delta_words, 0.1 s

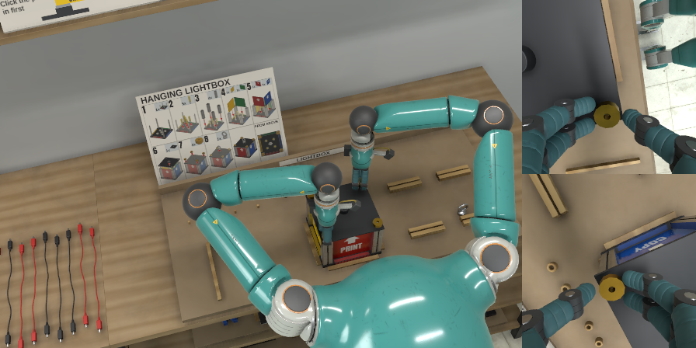R 166 1385 1094, 1 100 0, -15 0 -99, 26, tips 0 -22 145, 12 21 146, -12 22 146. L 62 1386 921, 0 100 1, -2 1 -100, 26, tips 0 22 145, 12 -21 146, -12 -21 146. Base. Camera 1549, -6 77 63, 100 8 0

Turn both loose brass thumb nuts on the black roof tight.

R left 1 down 1 near 1 ccw 29 open 2t500499500i500501500m500501500 L right 1 ccw 29 tipright 1 open 2t500500500i500500500m500500500 B500500500
